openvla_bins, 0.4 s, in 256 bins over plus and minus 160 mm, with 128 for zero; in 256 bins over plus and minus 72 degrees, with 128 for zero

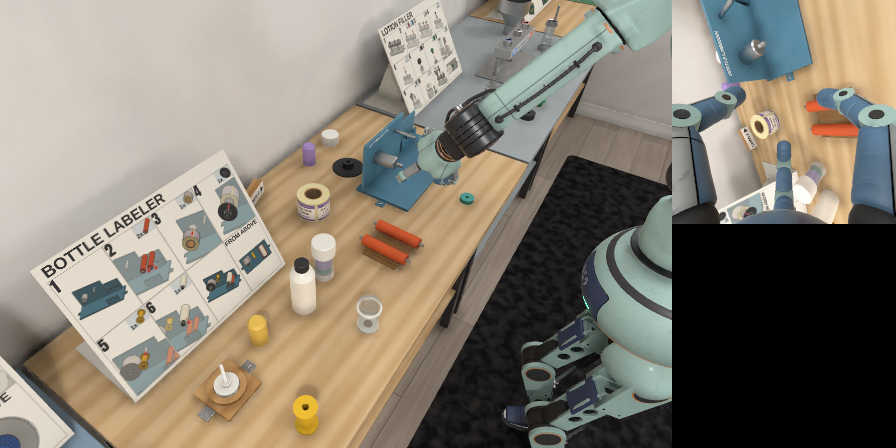R 186 -122 1046, -18 15 97, -3 99 -15, 78, tips 0 -51 147, 39 23 147, -38 22 147. Base. Camera 844, 1 -73 -69

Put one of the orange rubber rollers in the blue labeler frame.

120 155 150 109 142 146 114 128 129 128 124 126 128 131 127 128 128 128 128
